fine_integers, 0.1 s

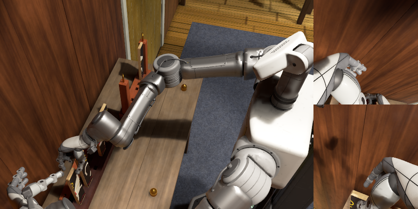R 642 319 288, -3 41 -91, 99 14 3, 20, tips 14 26 134, 17 76 136, 7 47 80, -11 43 71. L 619 437 487, 12 -91 -40, -92 -25 29, 104, tips 9 10 133, 25 -112 135, 7 -113 135, -11 -113 131. Base. Camera 155 692 1305, 25 -58 -78, -92 -39 0
64218,31892,28792,-18411,-21269,-4268,1989,1447,2560,13401,1669,7649,13569,663,4688,8030,-1077,4350,7130,61864,43696,48710,17762,-11114,8762,10370,876,993,13308,2490,-11243,13486,652,-11259,13531,-1134,-11317,13131,0,0,0

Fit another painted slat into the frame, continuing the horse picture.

64242,32539,26405,-18436,-21148,-4374,1992,1471,2619,13379,1651,7683,13483,649,4752,8008,-1077,4349,7139,61883,43639,48726,17763,-11119,8760,10370,877,986,13311,2493,-11248,13484,653,-11251,13532,-1134,-11316,13131,1,6,5
